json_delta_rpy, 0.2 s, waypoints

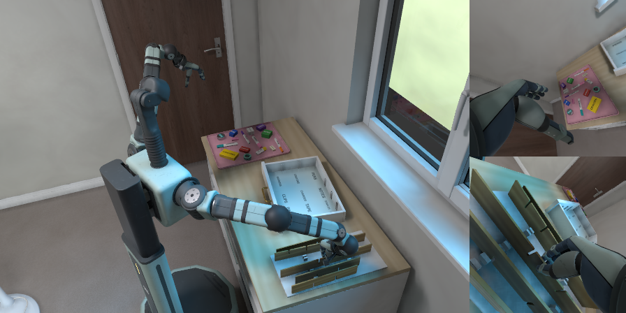R 406 -540 793, 0 0 -100, 31 95 0, 1, tips 12 32 105, 18 46 106, 3 45 106, -11 43 103. L 464 326 1251, 0 0 -100, -100 0 0, 81, tips 13 10 103, 18 -89 104, 3 -89 105, -11 -90 102. Base. Camera -380 -1086 2025, 47 64 -60, 76 -64 -9

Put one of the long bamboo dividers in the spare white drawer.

{"right": {"position": {"x": -0.8, "y": -0.8, "z": 4.6}, "grip": 0.00, "thumb": {"thumb_x": 1.0, "thumb_y": 10.0, "thumb_z": -4.0}, "index": {"index_x": 0.0, "index_y": -4.0, "index_z": -2.0}, "middle": {"middle_x": 0.0, "middle_y": 0.0, "middle_z": -1.0}, "ring": {"ring_x": 0.0, "ring_y": -1.7, "ring_z": -1.0}}, "left": {"position": {"x": 0.1, "y": -0.3, "z": 0.0}}, "base": {"forward": -0.2, "left": 0.2, "turn_left": 0.0}}
